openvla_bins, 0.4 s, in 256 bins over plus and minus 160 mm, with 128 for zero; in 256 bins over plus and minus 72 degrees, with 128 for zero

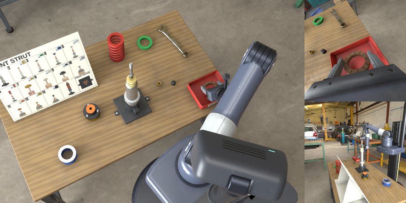R 280 -75 1701, -26 -34 90, 94 -29 16, 74. Base. Camera 1584, 4 -39 -92

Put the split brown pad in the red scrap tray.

128 134 144 128 128 128 162 128 128 128
